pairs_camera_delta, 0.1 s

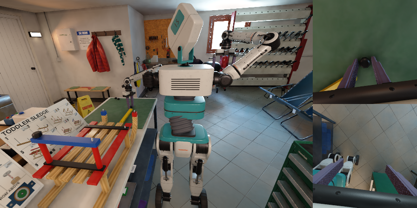R 529 -266 1141, 4 92 40, 99 3 -16, 128. L -254 24 1415, 4 92 40, 56 -35 75, 40. Base. Camera 602, -4 -92 -40

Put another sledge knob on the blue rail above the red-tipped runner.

R: position x=+0 y=+0 z=+0 | L: position x=+0 y=+0 z=+0 rotation rx=+0.0 ry=-0.4 rz=-0.2 grip=-40 | base forward=+0 left=+0 turn_left=+0.0
